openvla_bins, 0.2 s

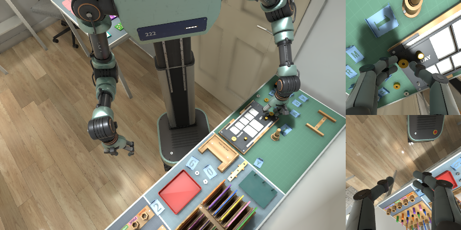R -213 158 935, 10 49 87, 99 -15 -2, 41, tips 0 -30 145, 12 28 147, -12 28 147. L 504 -12 1127, 10 49 87, -99 15 2, 24, tips 0 21 146, 12 -20 147, -12 -20 147. Base. Camera 1069, -10 -49 -87

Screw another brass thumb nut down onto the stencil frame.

128 128 128 128 128 128 84 128 128 128 128 128 128 128 128 128 128 128 128 120 88 58 48 128 128 128 128 128 128 128 128 128 128 128 128
